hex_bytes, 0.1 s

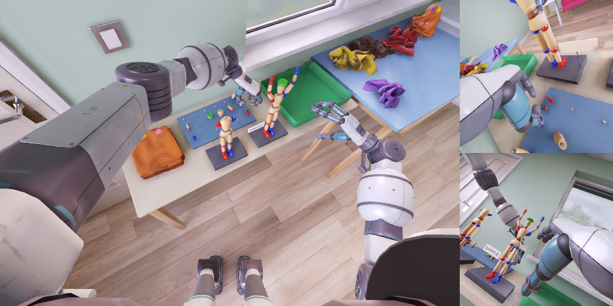R 357 611 466, -66 50 56, -38 -87 33, 119, tips 21 -14 152, 30 130 154, 6 130 154. L 92 724 671, 0 100 1, -98 0 18, 10, tips 24 -36 133, 26 -80 135, 9 -54 93. Base. Camera 1507, 0 88 47, 100 0 0

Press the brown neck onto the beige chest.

800800800800800800000800800800800800800800800800800800800800800800E9A800800800800800800800800800800800800
